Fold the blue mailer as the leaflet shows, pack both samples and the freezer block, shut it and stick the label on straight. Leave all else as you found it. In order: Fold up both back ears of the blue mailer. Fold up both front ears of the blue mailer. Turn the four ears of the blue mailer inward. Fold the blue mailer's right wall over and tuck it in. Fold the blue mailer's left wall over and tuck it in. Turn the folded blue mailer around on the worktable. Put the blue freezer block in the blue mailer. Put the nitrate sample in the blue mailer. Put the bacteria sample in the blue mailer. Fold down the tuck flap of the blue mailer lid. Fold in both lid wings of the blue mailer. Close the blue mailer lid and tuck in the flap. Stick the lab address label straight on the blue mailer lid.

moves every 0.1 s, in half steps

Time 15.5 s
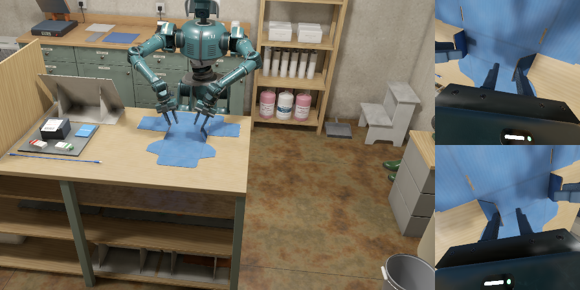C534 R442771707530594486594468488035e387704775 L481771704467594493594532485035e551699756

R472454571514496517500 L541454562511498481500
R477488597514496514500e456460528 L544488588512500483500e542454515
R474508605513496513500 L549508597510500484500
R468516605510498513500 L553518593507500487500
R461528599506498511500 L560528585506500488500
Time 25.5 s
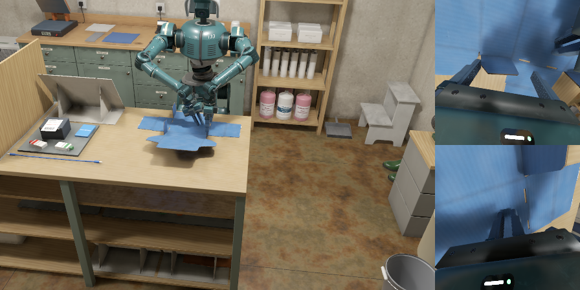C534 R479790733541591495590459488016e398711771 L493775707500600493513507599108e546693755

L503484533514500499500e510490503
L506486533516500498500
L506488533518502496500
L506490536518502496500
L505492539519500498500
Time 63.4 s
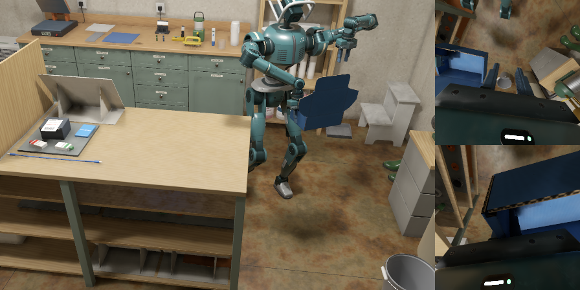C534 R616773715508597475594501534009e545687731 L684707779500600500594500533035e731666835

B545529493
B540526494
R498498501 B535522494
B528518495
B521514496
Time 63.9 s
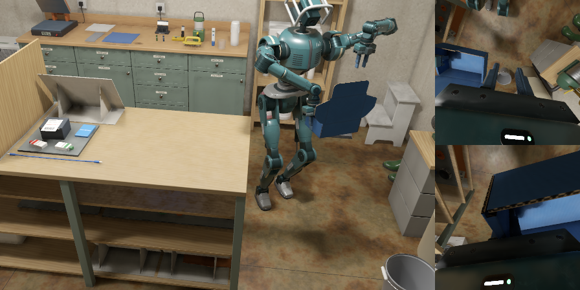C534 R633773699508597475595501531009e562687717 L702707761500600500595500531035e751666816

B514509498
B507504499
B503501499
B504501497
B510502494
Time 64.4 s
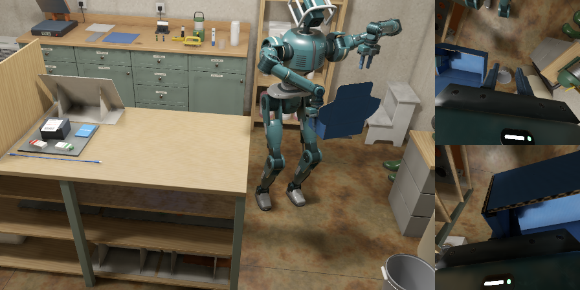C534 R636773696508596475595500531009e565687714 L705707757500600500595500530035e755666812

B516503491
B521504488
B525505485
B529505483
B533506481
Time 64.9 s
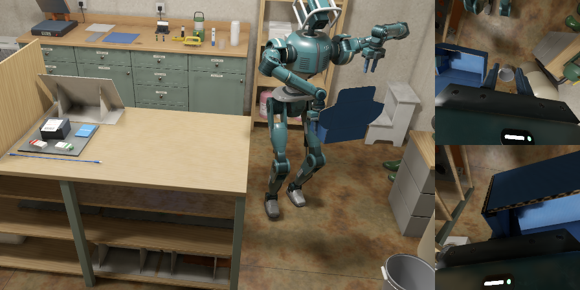C534 R635773685506596475597501526009e565687706 L708707743500600500597500526035e760666795

B538507478
B542507475
B546507473
B549508471
B553509469
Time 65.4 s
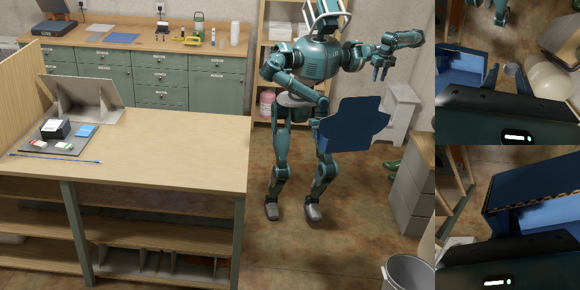C534 R633773663504597474599500516009e565687691 L710707713500600500599500516035e768666760

B556509467
B559509465
B562509463
B564510462
B566510461
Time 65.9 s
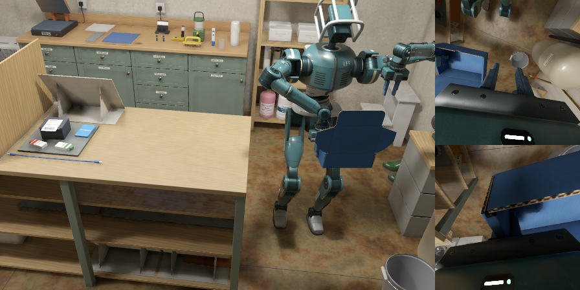C534 R625773633500597474600500503009e562687670 L709707672500600500600500502035e772666711

B568510460
B570510459
B571511458
B572511458
B572511458
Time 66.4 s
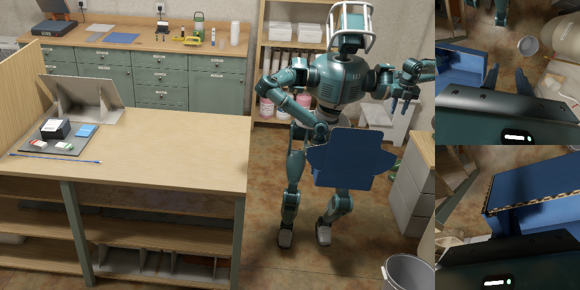C534 R612773600496597474599501487009e555687646 L701707625500600500599500486035e769666653

B573511457
B573511457
B572511457
B571510458
B570510459
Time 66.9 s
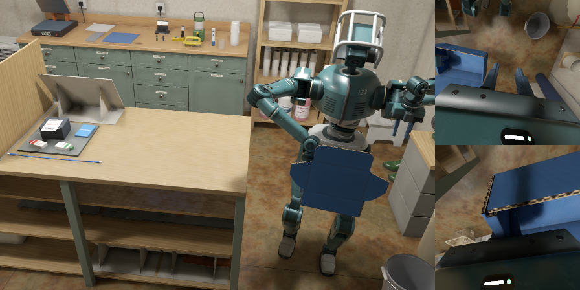C534 R592773568492597475596501470009e544687623 L685707578500600500595500470035e756666595

B569510460
B567510460
B565510461
B562510463
B560510465
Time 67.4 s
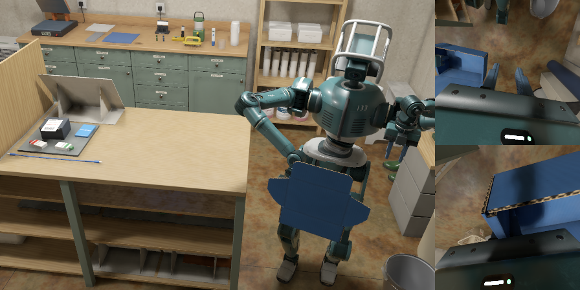C534 R570773542488597477590500456009e531687604 L663707539500600500590500456035e736666544

B557509467
B554509468
B551508470
B547507472
B543507475
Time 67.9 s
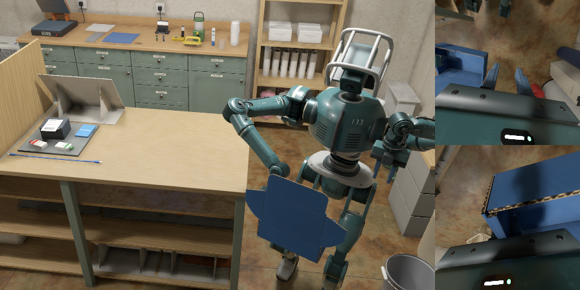C534 R549773524485597478584501446009e518687590 L641707509500600500584500446035e715666506

B539507477
B535506479
B530505482
B526505485
B522504487
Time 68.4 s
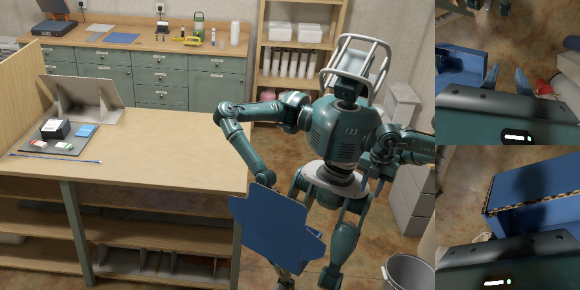C534 R536773514484597480580500440009e510687583 L626707492500600500579500439035e699666483

B517503490
B512502493
B507501496
hold
hold
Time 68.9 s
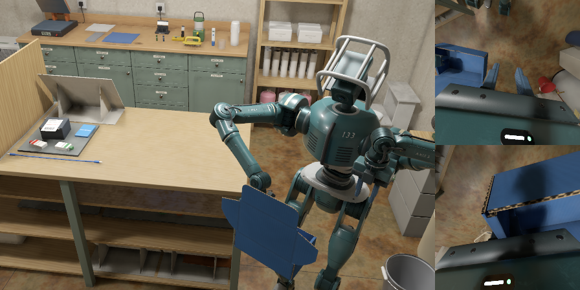C534 R531773511483597480578501438009e507687580 L621707487500600500578500437035e694666477

hold
B502501498
B507503492
B514506484
B521509477
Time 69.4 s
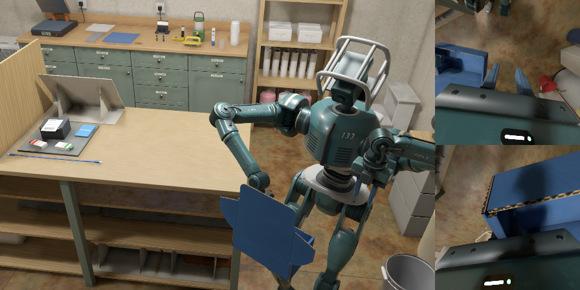C534 R529773511483596480577501436009e506687580 L618707485499600500576500436035e690666472

B527511469
B533513462
B539515456
B545518450
B549519444
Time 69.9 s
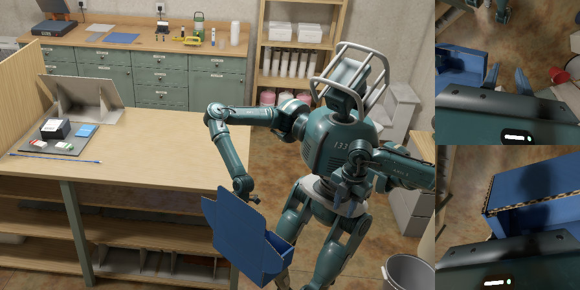C534 R511773507480596483566500425009e499687579 L595707468500600500566500425035e665666444

B553520440
B557521436
B561523432
B563523429
B565524427
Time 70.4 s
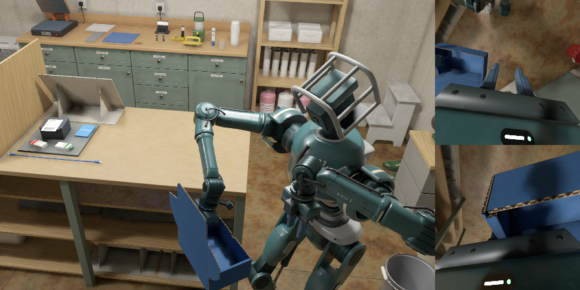C534 R483773507476597489545501411009e489687580 L554707448500600500545500411035e615666408

B566524426
B566524425
B565524426
B564523427
B562523429
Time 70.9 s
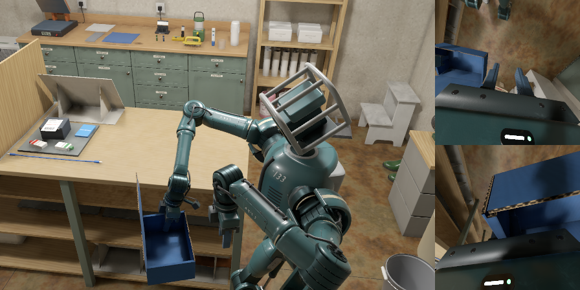C534 R451773516474597496518501402009e478687584 L503707439500600500517500402035e550666383

B560522432
B557521436
B553520441
B548519446
B543517451
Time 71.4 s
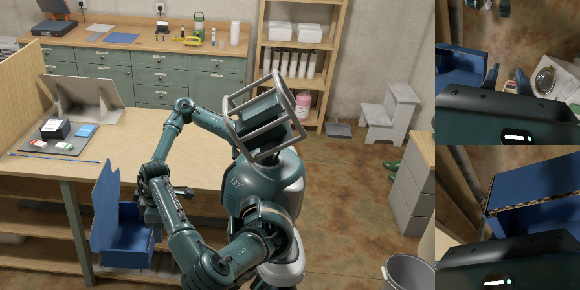C534 R427773531474597502494500400009e470687590 L459707443500600500493500400035e492666377

B537515457
B532513463
B526511470
B519508478
B512505486
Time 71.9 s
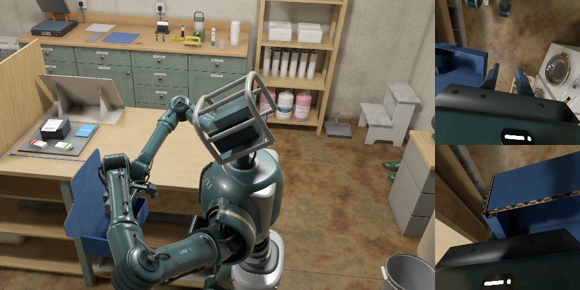C534 R416773541475597506481501402009e466687594 L436707450500600500480500402035e460666380

B506502493
B504502495
B509503489
B518506479
B527509469
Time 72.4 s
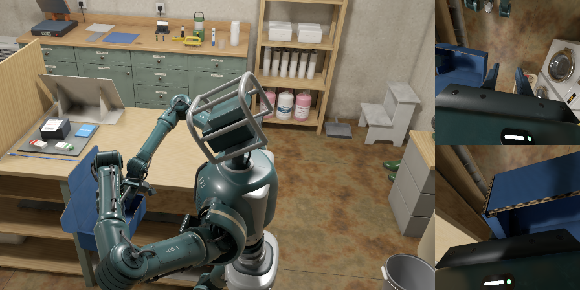C534 R414773545474596507476501403009e466687596 L430707454500600501476500403035e450666383

B535511460
B542513451
B548515443
B554516437
B559516432
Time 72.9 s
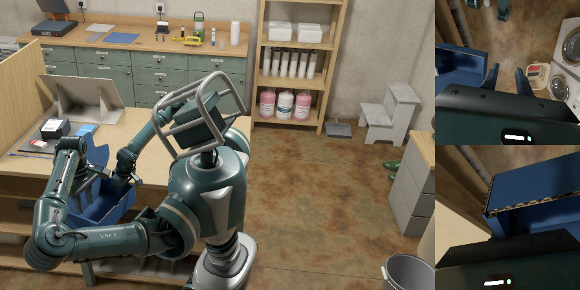C534 R402773565476596512458501409009e463687605 L399707472500600501457500410035e405666399

B562517428
B564518426
B565518424
B565518424
B564518425
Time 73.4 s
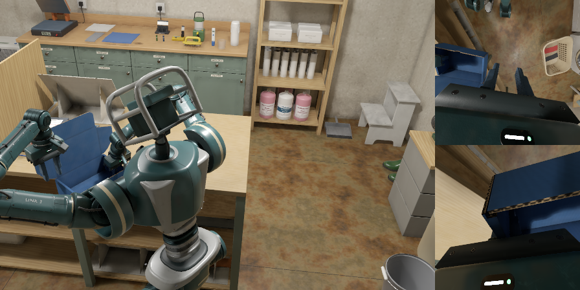C534 R392773598481597518434501425009e462687619 L363707510500600500433500425035e348666437

B562517428
B559516432
B554515437
B548514443
B542513450
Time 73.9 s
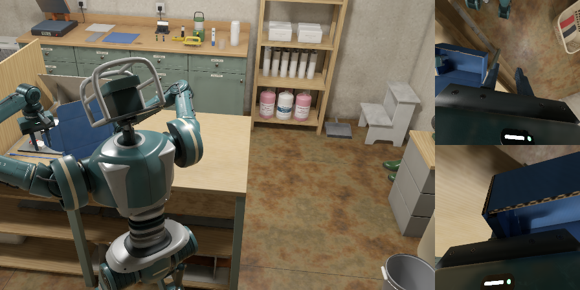C534 R391773629486597522417500445009e464687631 L341707551500600500417500445035e309666484

B535511458
B528509467
B519506477
B511504487
B504502494
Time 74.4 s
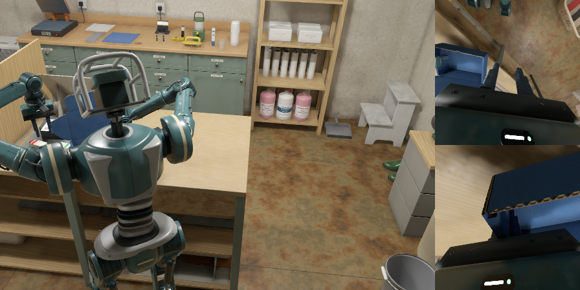C534 R394773642489597523411500454009e467687636 L335707570500600500411500455035e295666508

B502503490
B505507477
B510512463
B514515451
B517518441
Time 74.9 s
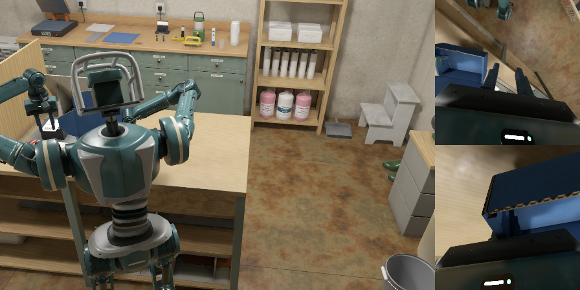C534 R401773645491597525407501464009e473687632 L335707580500600500407500464035e289666523

B519520434
B520521429
B520521427
B520521428
B519520432
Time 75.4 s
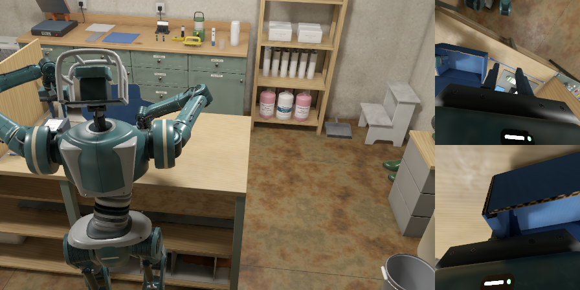C534 R420773652498597526400500490009e485687619 L339707607500600500400500491035e279666564

B517519438
B514516447
B511513458
B508509470
B505505483
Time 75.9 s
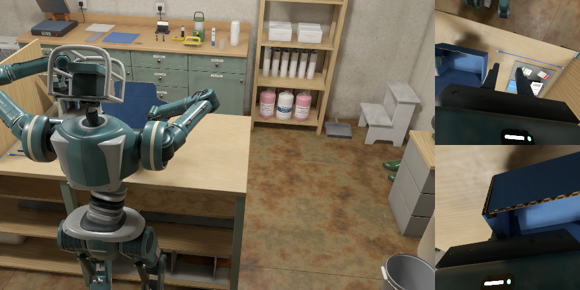C534 R434773653503597526400500509009e492687609 L346707624500600500400500509035e279666593

hold
hold
hold
hold
hold
